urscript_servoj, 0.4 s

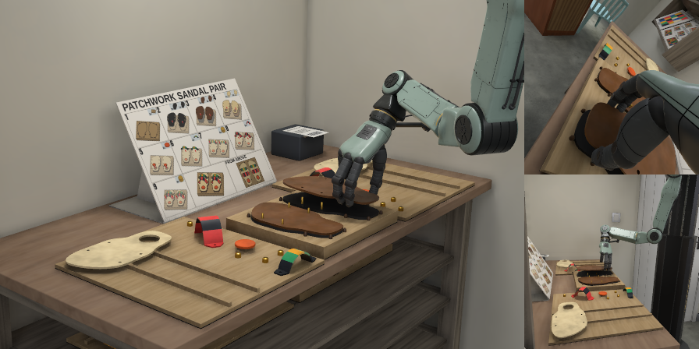R joints 69 6 93 39 -107 -107, 324 -303 77, 8 -5 -100, 71 71 3, 77, tips 20 8 149, 31 102 150, 8 106 150, -14 52 67. Torso joints 818. Base. Camera 492 1506 673, 3 -96 -29, -100 -3 1
servoj([1.2023, 0.1002, 1.6174, 0.6791, -1.8719, -1.8596])
rq_move(85)
set_thumb([0.020, 0.008, 0.149])
set_index([0.031, 0.102, 0.150])
set_middle([0.008, 0.106, 0.150])
set_ring([-0.014, 0.052, 0.067])
set_torso([0.818])
set_base([0.000, 0.000, 0.0000])

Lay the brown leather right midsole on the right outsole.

servoj([1.1959, 0.0984, 1.6083, 0.6589, -1.8598, -1.8654])
rq_move(118)
set_thumb([0.021, 0.045, 0.143])
set_index([0.030, 0.083, 0.148])
set_middle([0.007, 0.088, 0.147])
set_base([0.000, 0.000, -0.0001])
